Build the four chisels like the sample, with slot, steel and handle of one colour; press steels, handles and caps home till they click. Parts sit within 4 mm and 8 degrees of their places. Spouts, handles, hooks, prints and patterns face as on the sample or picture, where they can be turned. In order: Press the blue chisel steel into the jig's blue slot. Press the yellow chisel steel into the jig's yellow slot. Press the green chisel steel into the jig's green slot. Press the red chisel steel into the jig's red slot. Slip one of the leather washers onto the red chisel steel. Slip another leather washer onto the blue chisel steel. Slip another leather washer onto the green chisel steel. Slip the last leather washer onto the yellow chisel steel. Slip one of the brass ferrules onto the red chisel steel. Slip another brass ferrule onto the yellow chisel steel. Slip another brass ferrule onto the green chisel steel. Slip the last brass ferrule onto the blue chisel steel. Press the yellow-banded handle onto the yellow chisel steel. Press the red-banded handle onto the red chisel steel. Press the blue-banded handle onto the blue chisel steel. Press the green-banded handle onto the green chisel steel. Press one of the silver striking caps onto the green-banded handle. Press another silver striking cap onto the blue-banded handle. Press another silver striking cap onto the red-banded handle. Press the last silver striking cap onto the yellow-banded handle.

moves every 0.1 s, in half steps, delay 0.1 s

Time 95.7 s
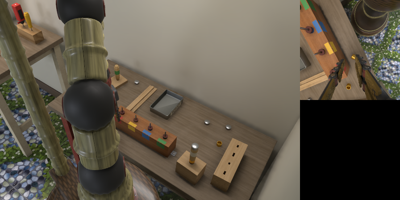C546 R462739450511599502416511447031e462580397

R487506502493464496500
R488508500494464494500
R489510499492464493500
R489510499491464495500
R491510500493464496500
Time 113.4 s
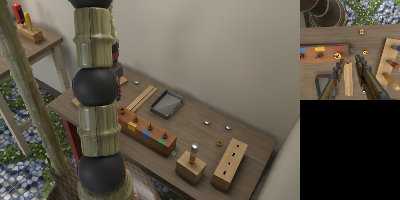C546 R459728478500600499419500558034e465577412

R445564547
R452570538
R465576526
R478570515
R490552506
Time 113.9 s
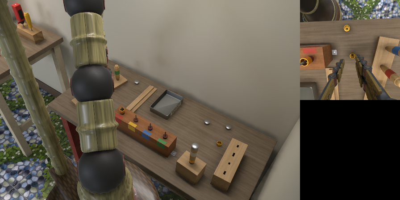C546 R448747488500600499419501558034e458593427

R497528501
R499510497
hold
hold
hold
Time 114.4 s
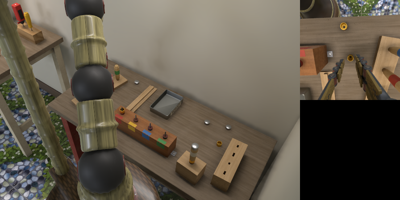C546 R447752488500600500419500558034e457595429

R499514497
R499530497
R499538497
R498532499
R499524497
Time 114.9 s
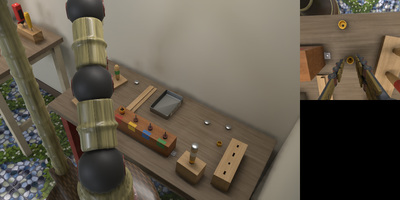C546 R447760489500600500419500558034e456601433

R499514497
hold
R500500496
R501496498502500501466
hold
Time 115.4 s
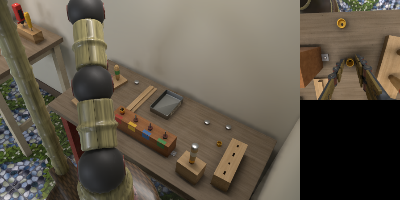C546 R447762489500600500419500558034e456602434

hold
hold
hold
hold
hold
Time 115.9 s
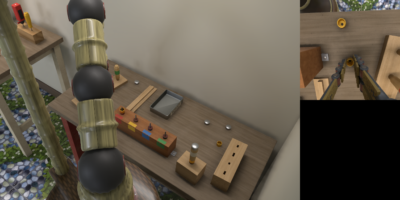C546 R447762489499600500419499558021e456602434

hold
hold
hold
hold
hold
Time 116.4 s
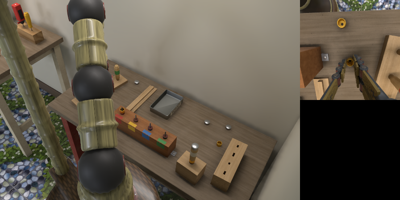C546 R447762489499600500419499558020e456602434

R499476497
R500452496
R507422492
R514404487
R523398478
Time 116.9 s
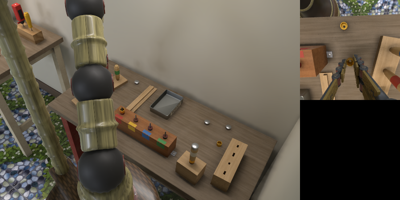C546 R449748488499600501419499558020e458592426

R535404469498500499500
R549416456
R560428448
R571446441
R577460435
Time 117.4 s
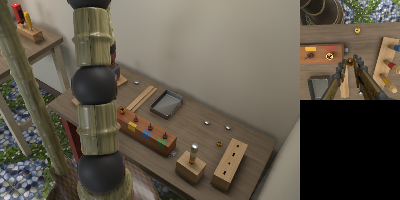C546 R462727476499600501419499558020e467576410

R579474431
R579480429
R579486431
R573492437
R554504455
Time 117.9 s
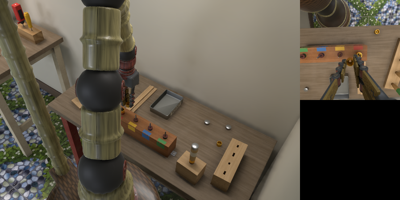C546 R483723459499600501419499558020e477568397

R534512471
R515510485
hold
hold
hold
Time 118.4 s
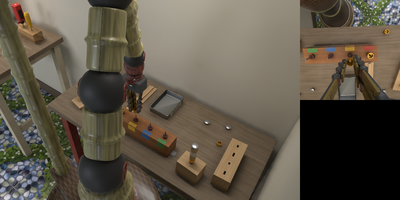C546 R488725455500600500419500558020e479568397

R500512496
R500526496
R499526497
R498518499
R499514497
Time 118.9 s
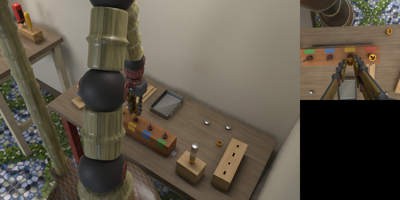C546 R488730455500600500419500558020e480571401

R500518496
R500524496
R500528496
R499524497
R499514497
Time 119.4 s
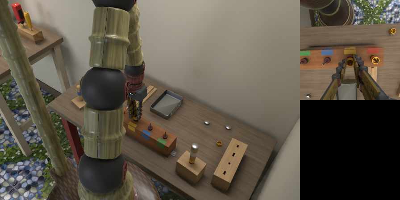C546 R488738455500600500419500558020e481575407

R499504497
hold
hold
R501496498500500500513
hold
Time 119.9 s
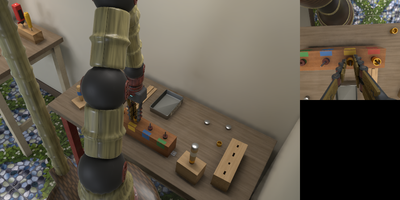C546 R488739455500600500419500558020e481576408

hold
R499498497
hold
hold
hold
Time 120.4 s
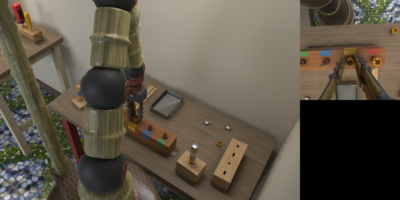C546 R488739455500600500419500558034e481576408

hold
R499484497
R499464497
R494440499
R482424499
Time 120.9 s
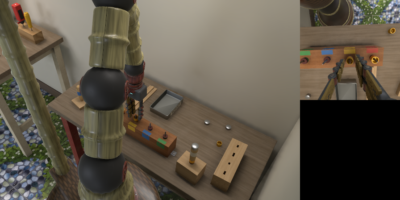C546 R487732455500600500419500558034e480572403

R460434503
R430468507
R408502514
R403528515
R404540514
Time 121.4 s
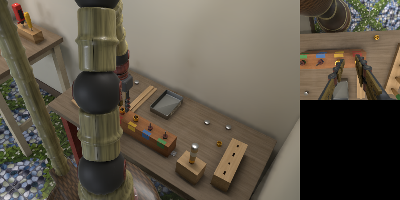C546 R468727458501600500419500558034e469570400

R406546510
R407548508
R407550511
R412556511
R422562510
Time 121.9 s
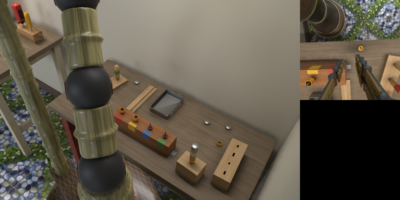C546 R443740462501600500419501558034e455580412

R443560505
R469548503
R489530499
R499512497
hold
